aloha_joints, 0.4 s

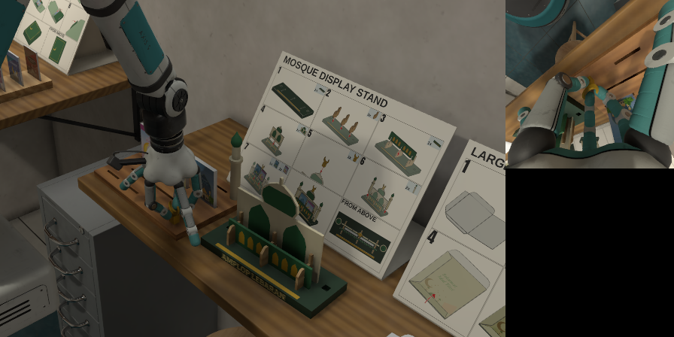R joints -13 31 120 -2 25 16, 511 105 46, 7 0 -100, 100 -1 7, 15, tips 0 -16 146, 112 -36 130, 9 13 147, -10 13 147, -113 -36 130. Torso joints 702. Base. Camera -108 -725 811, 59 59 -54, 73 -69 4
[-0.234, 0.536, 2.100, -0.034, 0.435, 0.277, 0.10, 0.000, -0.016, 0.146, 0.112, -0.036, 0.130, 0.009, 0.013, 0.147, -0.010, 0.013, 0.147, -0.113, -0.036, 0.130, 0.702, 0.000, 0.000, 0.000]

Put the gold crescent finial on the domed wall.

[-0.234, 0.536, 2.100, -0.034, 0.435, 0.277, 0.00, 0.000, -0.008, 0.146, 0.112, -0.036, 0.130, 0.004, 0.006, 0.146, -0.004, 0.006, 0.146, -0.112, -0.036, 0.130, 0.702, 0.000, 0.000, 0.000]
